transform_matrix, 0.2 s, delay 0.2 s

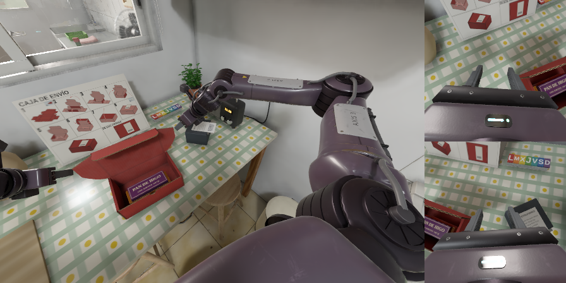R 627 -232 164, 59 29 -75, 44 -90 0, 57. L 620 210 164, 60 -27 -76, -41 -91 0, 57. Base. Camera 123 -45 591, 57 -39 -72, -56 -83 0
right matrix: 0.679 0.437 0.591 0.627 0.328 -0.900 0.288 -0.232 0.657 -0.002 -0.754 0.164; gripper: 0.057
left matrix: 0.688 -0.413 0.597 0.620 -0.313 -0.911 -0.270 0.210 0.655 -0.001 -0.755 0.164; gripper: 0.057
base: 0.000 0.000 0.000

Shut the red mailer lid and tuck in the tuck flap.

right matrix: 0.676 0.438 0.592 0.624 0.328 -0.899 0.290 -0.227 0.659 -0.001 -0.752 0.164
left matrix: 0.688 -0.413 0.597 0.616 -0.313 -0.911 -0.270 0.206 0.655 -0.001 -0.755 0.164
